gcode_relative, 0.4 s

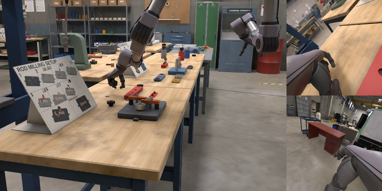R 419 -300 241, 34 -7 -94, -1 -100 7, 96, tips 15 -12 123, 26 105 124, 5 106 125, -16 106 122, -40 102 103. L 293 532 39, -8 -9 -99, -59 -80 12, 21, tips 16 -21 108, 23 -71 109, 5 -43 74, -11 -40 66, -27 -38 59. Base. Camera -1404 391 440, 97 -1 -25, -1 -100 0

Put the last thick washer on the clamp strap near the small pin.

T2 G91 G1 X-22.3 Y46.2 Z-3.9 A3.6 B-3.4 C15.5 S21.7
